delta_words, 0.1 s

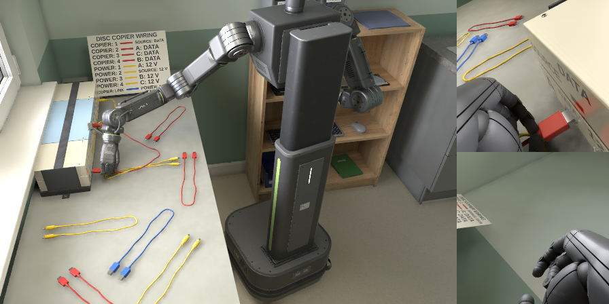R 193 847 1678, -61 49 62, -52 -84 15, 12, tips 14 22 90, 14 57 91, 5 36 62, -8 33 56, -18 33 50. L -444 956 1100, -30 95 -3, -20 -3 98, 0, tips 15 -30 91, 16 -43 92, 6 -38 53, -8 -36 47, -18 -35 43. Base. Camera 1783, 0 62 79, 100 -1 0

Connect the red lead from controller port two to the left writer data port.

R right 0 open 1t500500500i500500499m500500500r500500500l500500500 L left 2 up 4 away 1t503481488i504517487m500500500r500500500l500500500 B500500500
